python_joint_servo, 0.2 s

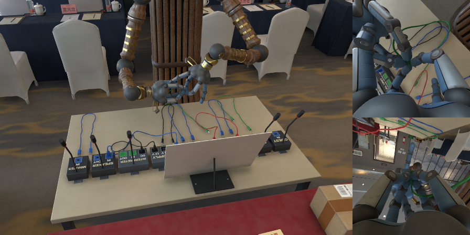R joints 80 20 -81 99 103 -95 -139, 523 -91 197, -14 98 -14, -86 -5 50, 6, tips 0 -12 178, 13 -1 177, 1 14 178, -13 -1 178. L joints 46 44 -90 120 62 -79 66, 521 -71 179, 0 -57 -82, -100 0 0, 3, tips 0 12 162, 116 0 177, 0 -11 162, -116 0 177. Torso joints 385. Base. Camera 1771 -372 965, -79 16 -60, 19 98 0
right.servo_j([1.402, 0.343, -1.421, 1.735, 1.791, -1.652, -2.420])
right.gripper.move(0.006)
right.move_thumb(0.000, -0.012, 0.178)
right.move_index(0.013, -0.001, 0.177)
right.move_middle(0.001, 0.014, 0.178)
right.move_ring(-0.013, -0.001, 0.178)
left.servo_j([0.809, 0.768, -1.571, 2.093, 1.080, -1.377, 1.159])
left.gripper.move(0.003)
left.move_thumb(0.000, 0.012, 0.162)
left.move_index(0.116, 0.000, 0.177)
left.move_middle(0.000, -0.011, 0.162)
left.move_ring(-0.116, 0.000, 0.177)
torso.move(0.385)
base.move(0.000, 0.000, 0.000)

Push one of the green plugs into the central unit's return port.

right.servo_j([1.403, 0.342, -1.423, 1.736, 1.792, -1.654, -2.420])
right.gripper.move(0.000)
right.move_thumb(0.000, 0.002, 0.169)
right.move_index(-0.007, 0.000, 0.164)
right.move_middle(0.000, -0.008, 0.163)
right.move_ring(0.011, 0.000, 0.162)
left.servo_j([0.808, 0.768, -1.570, 2.091, 1.080, -1.376, 1.158])
left.gripper.move(0.000)
left.move_thumb(0.000, 0.002, 0.155)
left.move_middle(0.000, 0.003, 0.151)
